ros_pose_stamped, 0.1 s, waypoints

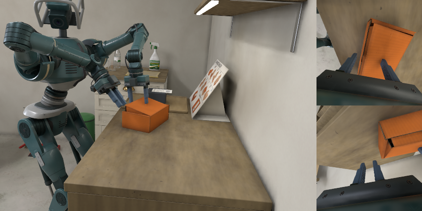R 483 -170 130, 70 1 -72, -1 100 0, 22. L 473 3 99, 14 0 -99, 99 1 14, 70. Base. Camera 1063 -1116 449, -38 88 -28, 91 41 5
right_pose: {position: {x: 0.4831, y: -0.1702, z: 0.1297}, orientation: {x: -0.004, y: 0.927, z: 0.003, w: 0.375}}
right_gripper: {position: 0.0222}
left_pose: {position: {x: 0.4732, y: 0.0028, z: 0.0991}, orientation: {x: 0.701, y: 0.709, z: 0.050, w: 0.052}}
left_gripper: {position: 0.0701}
base: {forward: 0.0000, left: 0.0000, turn_left: 0.000}

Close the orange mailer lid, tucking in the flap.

right_pose: {position: {x: 0.4826, y: -0.1701, z: 0.1302}, orientation: {x: -0.003, y: 0.924, z: 0.004, w: 0.382}}
left_pose: {position: {x: 0.4732, y: 0.0028, z: 0.0831}, orientation: {x: 0.703, y: 0.711, z: 0.025, w: 0.023}}
left_gripper: {position: 0.0697}
base: {forward: -0.0001, left: 0.0006, turn_left: 0.000}
